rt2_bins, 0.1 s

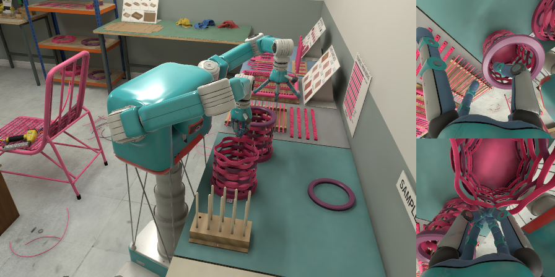R 288 105 202, 0 1 -100, -100 10 0, 0, tips 0 -6 123, 6 0 123, 0 6 124, -6 0 124. L 351 348 282, 1 -1 -100, 28 -96 1, 39, tips 0 26 123, 95 0 110, 0 -26 123, -95 0 109. Base. Camera 679 -919 880, -39 74 -54, 88 47 2

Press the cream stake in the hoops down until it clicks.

0 128 128 126 128 128 128 255 128 128 128 128 128 128 128 128 128 128 128 128 128 128 128 128 128 128 175 128 128 128 128 128 128 128 128 128 128 128 128 128 128 128
